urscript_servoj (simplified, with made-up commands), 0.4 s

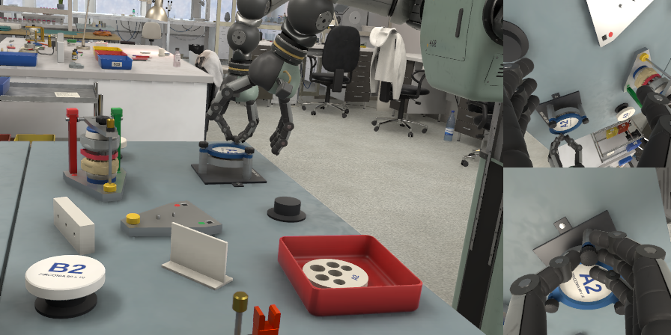R joints 102 18 -113 85 -72 12 -11, 582 -103 944, 1 -1 -100, -97 23 -1, 17, tips 0 -16 145, 23 11 145, 0 18 147, -23 9 145. L joints 114 53 -115 109 -57 1 -35, 603 232 1035, 37 -22 -91, 93 2 37, 112, tips 0 66 145, 23 -64 147, 0 -64 147, -23 -64 146. Torso joints 760. Base. Camera 737 1217 1241, -14 -95 -27, -99 13 8
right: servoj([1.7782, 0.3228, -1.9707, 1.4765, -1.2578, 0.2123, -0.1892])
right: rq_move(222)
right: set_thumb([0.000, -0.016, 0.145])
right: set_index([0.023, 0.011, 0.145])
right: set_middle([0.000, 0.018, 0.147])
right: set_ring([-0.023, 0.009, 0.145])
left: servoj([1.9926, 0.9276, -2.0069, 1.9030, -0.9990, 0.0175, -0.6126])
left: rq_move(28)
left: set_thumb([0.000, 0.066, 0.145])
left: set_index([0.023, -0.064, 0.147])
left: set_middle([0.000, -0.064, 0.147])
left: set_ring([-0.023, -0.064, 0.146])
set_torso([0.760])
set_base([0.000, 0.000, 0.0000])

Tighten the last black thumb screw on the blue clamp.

right: servoj([1.7689, 0.3193, -1.9576, 1.4683, -1.2746, 0.2087, 0.7332])
right: rq_move(251)
right: set_thumb([0.000, -0.010, 0.143])
right: set_index([0.023, 0.013, 0.145])
right: set_middle([0.000, 0.012, 0.145])
right: set_ring([-0.023, 0.010, 0.145])
left: servoj([1.9933, 0.9274, -2.0065, 1.9011, -0.9996, 0.0195, -0.6133])
left: set_middle([0.000, -0.065, 0.147])
set_base([0.000, 0.000, 0.0004])
